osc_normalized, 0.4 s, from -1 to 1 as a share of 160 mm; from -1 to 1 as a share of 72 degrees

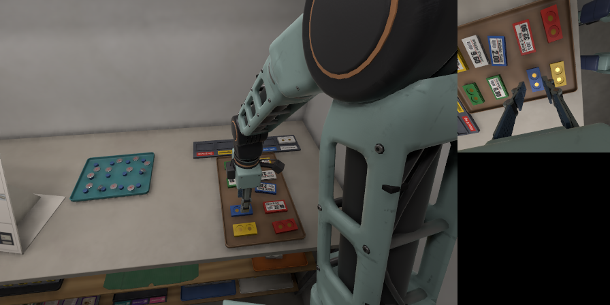R 375 137 65, 1 0 -100, -97 -24 -1, 43. Base. Camera 0 144 638, 71 7 -70, 10 -99 0

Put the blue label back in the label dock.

[-0.031, 0.016, -0.073, 0.003, -0.001, -0.010, 0.38, 0.000, 0.000, 0.000]
